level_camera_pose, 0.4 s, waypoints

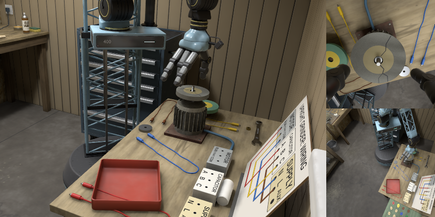R 132 347 1091, -1 100 0, -68 -1 -73, 109, tips 0 -67 176, 30 124 157, 0 65 178, -30 124 157. Base. Camera 575, 3 40 91, 100 -7 0
R533587523499600500432499427109t500500500i500500500m500500500r500500500 B500500500

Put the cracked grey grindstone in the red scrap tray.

R535587523499600500432499427110t500499500i500500501
